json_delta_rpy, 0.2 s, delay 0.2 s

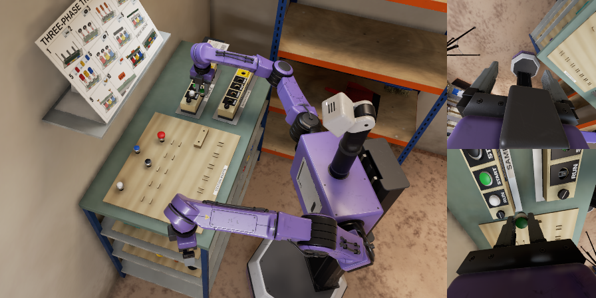R 408 -602 160, 1 -1 -100, -87 49 -2, 28. L 564 161 320, 0 0 -100, 0 -100 0, 94. Base. Camera 569 610 1397, -13 -58 -81, -98 18 3

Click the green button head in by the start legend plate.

{"right": {"position": {"x": -41.0, "y": -11.4, "z": -9.8}, "rotation": {"roll": 0.1, "pitch": 0.1, "yaw": -0.3}, "grip": 0.19}}
